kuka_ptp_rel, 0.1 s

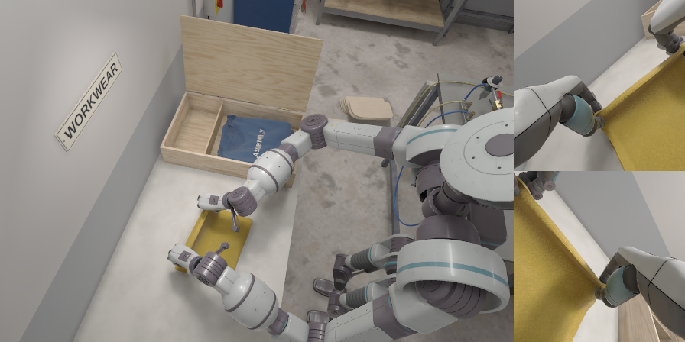R joints 68 24 -79 96 14 -85 58, 741 -12 934, 17 -32 -93, 98 13 13, 0, tips 19 52 151, 25 70 154, 5 67 153. L joints 31 21 -11 99 23 -72 4, 751 237 933, 13 -2 -99, -97 18 -13, 0, tips 22 -52 151, 29 -70 154, 6 -66 152. Torso joints 559. Base. Camera 459 533 2146, 10 -54 -84, -96 -28 6

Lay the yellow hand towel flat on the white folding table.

R: PTP_REL {A1 0.00, A2 0.03, A3 0.00, A4 0.06, A5 -0.01, A6 -0.02, A7 0.01}
L: PTP_REL {A1 -0.01, A2 0.00, A3 0.00, A4 0.05, A5 -0.02, A6 -0.02, A7 0.02}
